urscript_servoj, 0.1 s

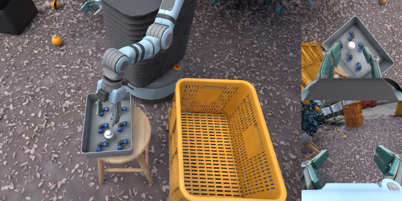R joints -59 36 104 -145 -30 8, 214 -338 539, 95 13 -29, 6 -97 -23, 120. L joints 45 16 66 10 -87 3, 586 342 619, 42 7 -91, 18 -98 0, 65. Torso joints 76. Camera 700 678 1247, -38 -36 -85, -71 71 1
servoj([-1.0304, 0.6333, 1.8131, -2.5347, -0.5322, 0.1429]) # right
rq_move(0) # right
servoj([0.7912, 0.2740, 1.1472, 0.1815, -1.5148, 0.0531]) # left
rq_move(118) # left
set_torso([0.076])

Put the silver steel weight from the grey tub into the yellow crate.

servoj([-1.0440, 0.6468, 1.8320, -2.5011, -0.5314, 0.1165]) # right
servoj([0.7972, 0.2745, 1.1529, 0.1807, -1.5280, 0.0535]) # left
set_torso([0.051])
